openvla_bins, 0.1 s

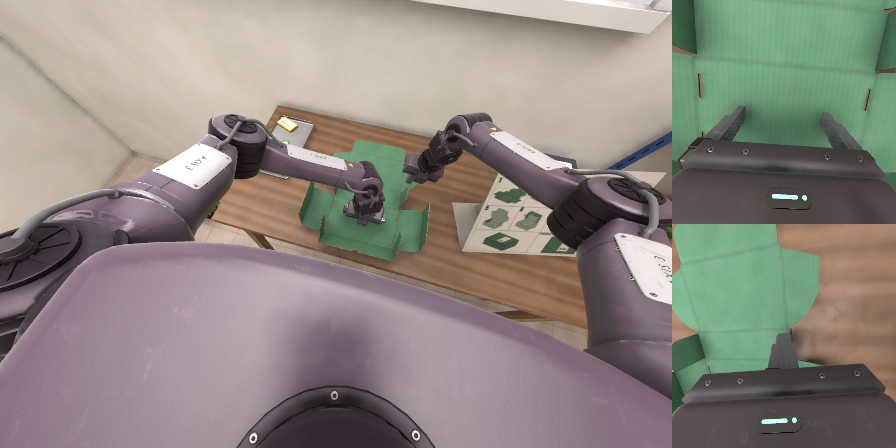R 255 -153 777, -12 19 97, 95 30 6, 0. L 97 -22 802, 6 17 98, 97 23 -10, 109. Base. Camera 1558, 0 -41 -91

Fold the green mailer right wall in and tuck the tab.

128 133 142 125 127 127 0 128 128 128 128 128 128 254 128 128 128
